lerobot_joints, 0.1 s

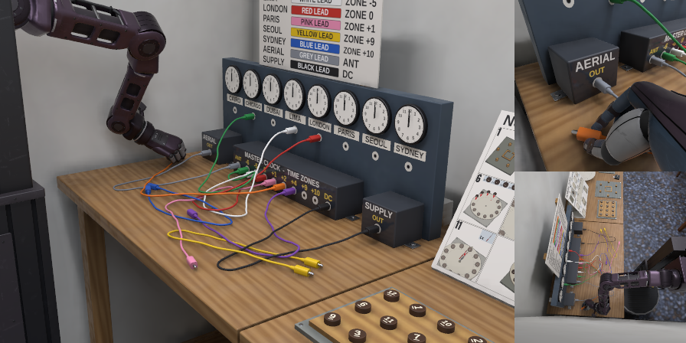R joints -13 81 -43 90 27 -74 -156, 203 -621 14, 34 -56 -76, -85 -52 0, 2, tips 13 27 104, 14 48 105, 5 37 59, -8 34 52, -17 33 48. Torso joints 721. Base. Camera -1214 194 492, 76 -58 -31, -61 -79 0
{"j1.pos": -12.6, "j2.pos": 80.9, "j3.pos": -43.5, "j4.pos": 90.3, "j5.pos": 27.4, "j6.pos": -74.0, "j7.pos": -156.2, "grip.pos": 3, "thumb_x.pos": 13.1, "thumb_y.pos": 27.4, "thumb_z.pos": 104.1, "index_x.pos": 14.0, "index_y.pos": 47.6, "index_z.pos": 105.4, "middle_x.pos": 5.4, "middle_y.pos": 36.7, "middle_z.pos": 59.3, "ring_x.pos": -8.3, "ring_y.pos": 33.7, "ring_z.pos": 52.4, "little_x.pos": -17.5, "little_y.pos": 33.1, "little_z.pos": 48.1, "t1.pos": 720.6, "forward.pos": 0.0, "left.pos": 0.0, "turn_left.pos": 0.0}

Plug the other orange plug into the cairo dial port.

{"j1.pos": -15.0, "j2.pos": 89.0, "j3.pos": -43.9, "j4.pos": 97.0, "j5.pos": 32.9, "j6.pos": -73.3, "j7.pos": -151.7, "grip.pos": 0, "thumb_x.pos": 14.1, "thumb_y.pos": 37.9, "thumb_z.pos": 101.1, "index_x.pos": 15.0, "index_y.pos": 38.1, "index_z.pos": 101.4, "middle_x.pos": 5.3, "middle_y.pos": 36.7, "middle_z.pos": 56.5, "ring_x.pos": -8.3, "ring_y.pos": 33.7, "ring_z.pos": 50.7, "little_x.pos": -16.8, "little_y.pos": 33.1, "little_z.pos": 46.8, "t1.pos": 720.8, "forward.pos": 0.0, "left.pos": -0.2, "turn_left.pos": 0.0}
